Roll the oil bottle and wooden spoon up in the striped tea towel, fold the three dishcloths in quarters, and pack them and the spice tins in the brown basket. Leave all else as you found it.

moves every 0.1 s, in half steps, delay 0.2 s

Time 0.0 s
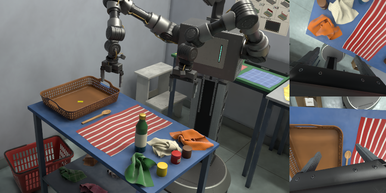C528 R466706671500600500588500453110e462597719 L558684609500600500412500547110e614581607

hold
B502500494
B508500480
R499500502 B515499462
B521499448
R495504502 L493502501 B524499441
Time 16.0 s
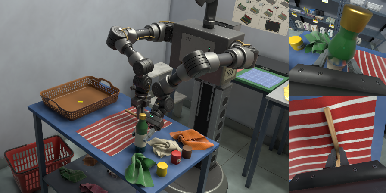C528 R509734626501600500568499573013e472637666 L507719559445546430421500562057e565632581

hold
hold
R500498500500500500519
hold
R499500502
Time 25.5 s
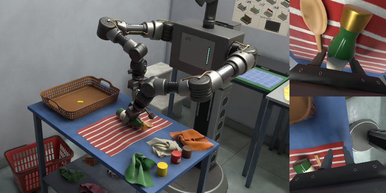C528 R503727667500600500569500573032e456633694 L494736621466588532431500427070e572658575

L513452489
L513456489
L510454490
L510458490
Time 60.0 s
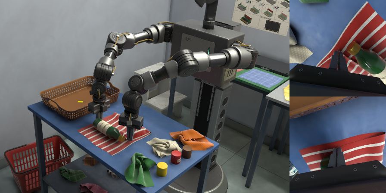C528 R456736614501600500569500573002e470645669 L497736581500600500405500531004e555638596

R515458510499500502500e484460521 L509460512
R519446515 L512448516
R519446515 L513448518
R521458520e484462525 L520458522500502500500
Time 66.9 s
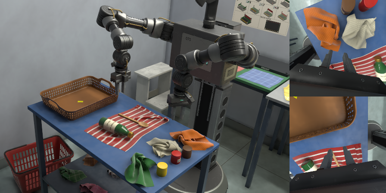C528 R479713656500600500569500573034e454619706 L554710593500600500404500471034e595605564

R513508480500498500500
R533522452500494500500
R546530436502490501500
R550532429500490500500
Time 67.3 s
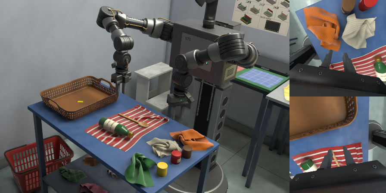C528 R481714653500600500568500574034e454620704 L553710593500600500404500471034e595605564

R550532429499490502500
R549532431499490502500e540520417
R550532432500490500500e542520422
R549530431498490499500e542524430
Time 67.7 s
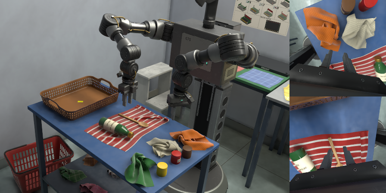C528 R492721638499600500562500579034e460625686 L553710593500600500404500471034e595605564

R538532446e537524445
R519532474e521522470
R508530493500498500500e507522488
R504528497
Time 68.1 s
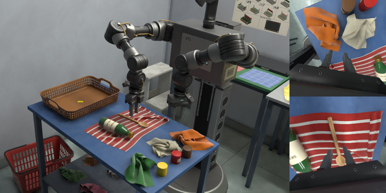C528 R501728626500600500558500582034e469630671 L553711593500600500404500471034e594605564

R505530496
R506530494
R505522496
R503510499
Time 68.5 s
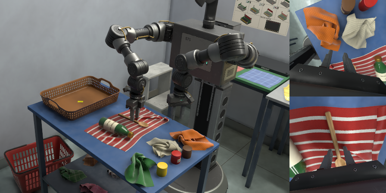C528 R502735625500600500557500582034e471635668 L553710593500600500404500471034e595605564

hold
hold
R500500500500500500466
hold
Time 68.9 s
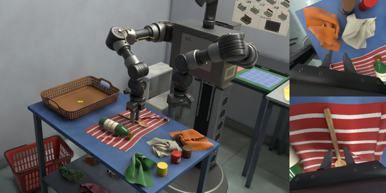C528 R502737624500600500557500582034e472637667 L553710593500600500404500471034e595605564

hold
hold
hold
hold
hold
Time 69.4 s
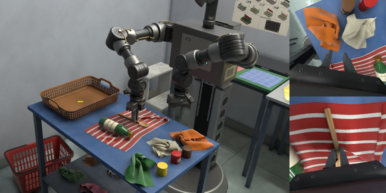C528 R502737624500600500557500582013e472637667 L553710593500600500404500471034e595605564

hold
R507492504498504499500
R514484508498508499500
R518480509500508500500
R518482509500506500500
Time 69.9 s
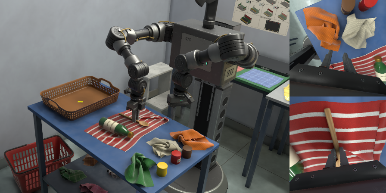C528 R503736625500600500558500581013e471637667 L553710593500600500404500471034e595605564

R518496509500506500500
R518510509500506500500
R516516509500506500500
R513514509500506500500
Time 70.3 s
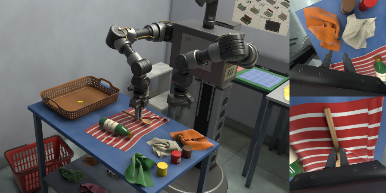C528 R507734627500600499562500578013e471635668 L553710593500600500404500471034e595605564

R510508507
hold
hold
hold
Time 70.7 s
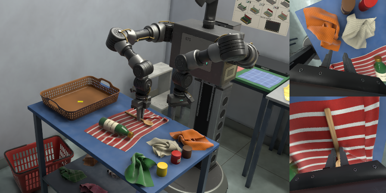C528 R509736628500600499565500576013e472638667 L553710593500600500404500471034e595605564

R498500499500500500517
hold
hold
R500500500
hold
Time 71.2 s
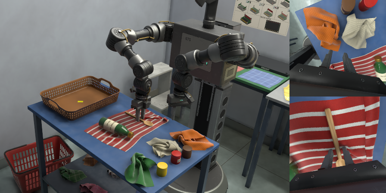C528 R509737628500600500565500576030e472638667 L553710593500600500404500471034e595605564

hold
R498488499
R496474495503498499500
R495468493
R495470493500500500500
R496470495
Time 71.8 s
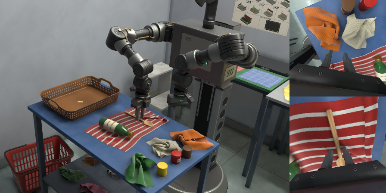C528 R508734628500600500565500576030e472636667 L553710593500600500404500471034e595605564

R496470495
R496482498
hold
R500500500
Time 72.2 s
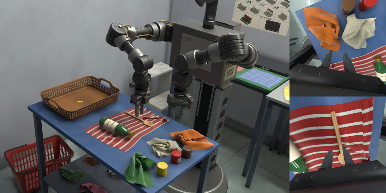C528 R507727626500600500565500576030e472632668 L553710593500600500404500471034e595605564

hold
R497498496500500500540
R479490480500498500540e504488497
R460482465500494500540e506478497
R451478456500494500540
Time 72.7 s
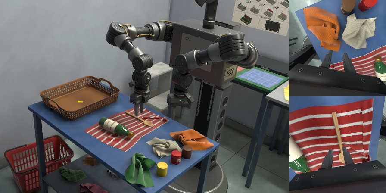C528 R507726626500600500564500577030e472631668 L553710593500600500404500471034e595605564

R449478455500494500531
R449478455500494500500
R448478456500494500500
R450478457500494500500
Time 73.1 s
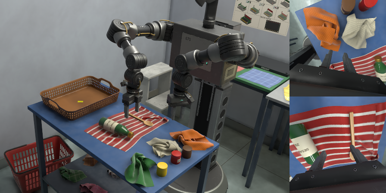C528 R496722616500600501561499579078e473627667 L553710593500600500404500471034e594605564

R451480456499494502500
R456496456
R460510456
R461518459
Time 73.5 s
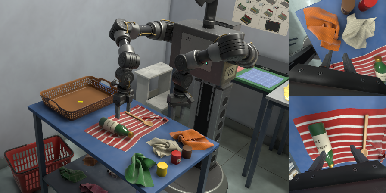C528 R485718606500600501557499582078e477625663 L553710593500600500404500471034e595605564

R464516462
R477510476
hold
R500500500
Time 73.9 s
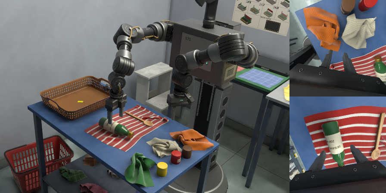C528 R477721598500600501557499582078e483630656 L553710593500600500404500471034e595605564

hold
R500502500
R500518500
R500534500
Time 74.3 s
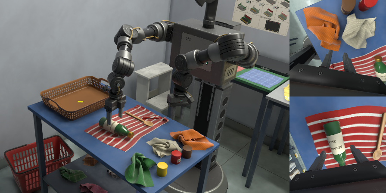C528 R477721598500600500557500582078e484631656 L553710593500600500404500471034e595605564

R500540500
R500540500498502499500
R499540502
R499538502
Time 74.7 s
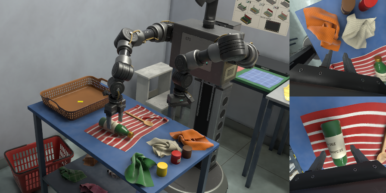C528 R477728598500600500557500582078e484635655 L553710593500600500404500471034e595605564

R500524500
hold
hold
hold
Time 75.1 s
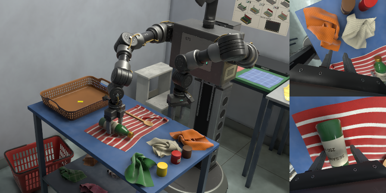C528 R477735598500600500558500582078e485640655 L553710593500600500404500471034e595605564

R500498500500500500460
R500498500500500500460
R500500500500500500460
R500500500500500500460
R500500500500500500460
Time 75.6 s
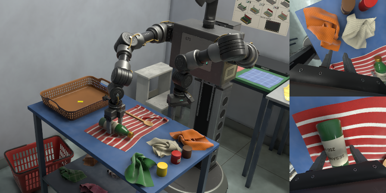C528 R477734598500600500558500582067e485640654 L553710593500600500404500471034e595605564

R500500500500500500490
R500500500500500500490
R502500501500500500490
hold
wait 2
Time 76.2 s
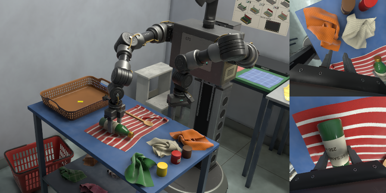C528 R477734598500600500558500582057e485640654 L553710593500600500404500471034e595605564

R500500500
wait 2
R503492506e493486505
R509484512e487476511
R511478513
R515478515
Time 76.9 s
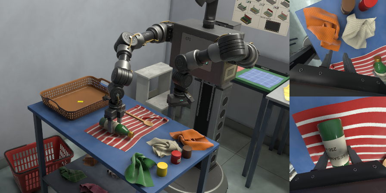C528 R477734598500600500558500582057e484639655 L553710593500600500404500471034e595605564

R522482527500502500500
R531490539500504500500
R533494545500506500500
R533496545500506500500
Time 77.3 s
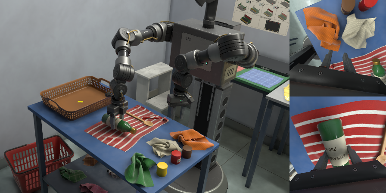C528 R481731602500600500558500581057e480635659 L553710593500600500404500471034e594605564

R534498543500504500500
R535498544501504498500
R534498546501506498500
R531498544500506500500e486496517
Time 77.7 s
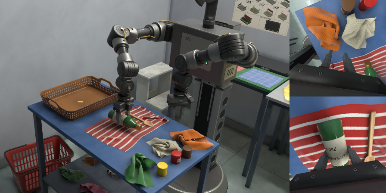C528 R487731612500600499562501579057e474634665 L553710593500600500404500471034e594605564

R522502530e493498510
R513506514e499502502
R508508506
R508508506
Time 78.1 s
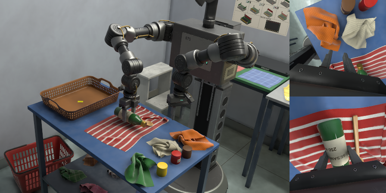C528 R494731620500600499564501577057e470634669 L553710593500600500404500471034e594605564

R507508508
R507506508
R504502505
hold
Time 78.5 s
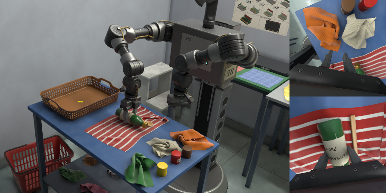C528 R495734621500600500564500577057e470635669 L553710593500600500404500471034e595605564

hold
hold
R500500500500500500511
R500502500
hold
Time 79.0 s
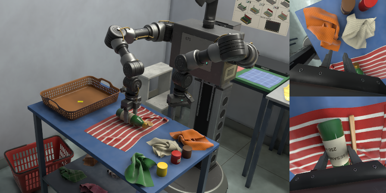C528 R496734622500600500564500577057e470636669 L553710593500600500404500471034e595605564

hold
hold
R501474503 L499506515500490500500
R503446504 L496510529500480500500
